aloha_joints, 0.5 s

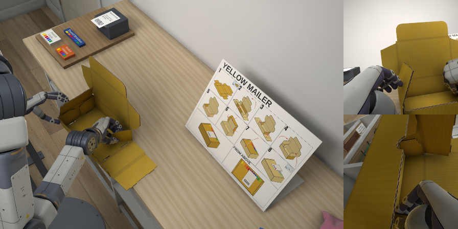R joints -22 22 -32 115 -1 -33 -42, 355 -82 887, 58 -18 -80, 32 95 3, 0, tips 13 34 123, 21 46 124, 4 46 124, -12 46 121, -27 48 108. L joints -57 -2 -7 112 -24 26 45, 242 95 941, 60 -49 -64, -79 -24 -56, 62, tips 15 -10 125, 20 -86 126, 4 -88 125, -12 -88 122, -28 -89 109. Torso joints 899. Base. Camera 72 -798 1907, 38 51 -77, 80 -60 0
[-0.991, -0.027, -0.128, 1.946, -0.421, 0.448, 0.792, 0.64, 0.015, -0.010, 0.125, 0.020, -0.086, 0.126, 0.004, -0.088, 0.125, -0.012, -0.088, 0.122, -0.028, -0.089, 0.109, -0.379, 0.387, -0.564, 2.007, -0.013, -0.582, -0.736, 0.00, 0.013, 0.034, 0.123, 0.021, 0.046, 0.124, 0.004, 0.046, 0.124, -0.012, 0.046, 0.121, -0.027, 0.048, 0.108, 0.899, 0.000, 0.000, 0.000]

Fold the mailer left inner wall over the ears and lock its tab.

[-0.916, 0.168, -0.239, 2.071, -0.540, 0.142, 0.777, 0.08, 0.017, -0.038, 0.120, 0.021, -0.061, 0.123, 0.004, -0.068, 0.123, -0.012, -0.068, 0.122, -0.028, -0.070, 0.109, -0.373, 0.387, -0.568, 1.995, -0.006, -0.587, -0.736, 0.00, 0.016, 0.072, 0.104, 0.018, 0.023, 0.111, 0.005, 0.033, 0.117, -0.012, 0.045, 0.121, -0.027, 0.047, 0.109, 0.899, 0.000, 0.000, 0.000]
